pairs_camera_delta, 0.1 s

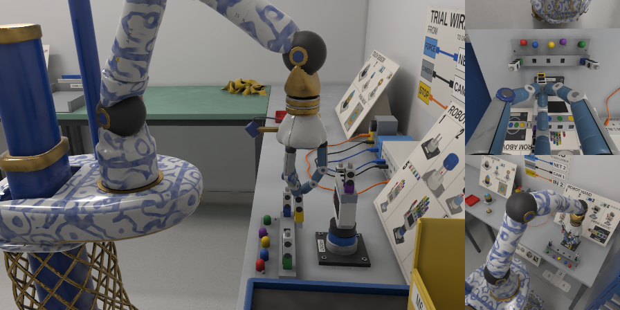R 130 61 790, 3 93 37, 61 -31 73, 6, tips 0 -13 146, 10 7 147, -7 4 146. Base. Camera 1311, -4 -93 -37

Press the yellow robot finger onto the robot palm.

position x=+21 y=-44 z=+5 rotation rx=+0.9 ry=-0.5 rz=+1.2 grip=-6 thumb thumb_x=+0 thumb_y=+11 thumb_z=-6 index index_x=-15 index_y=-11 index_z=-11 middle middle_x=+10 middle_y=-6 middle_z=-7 | base forward=+0 left=+0 turn_left=+0.0
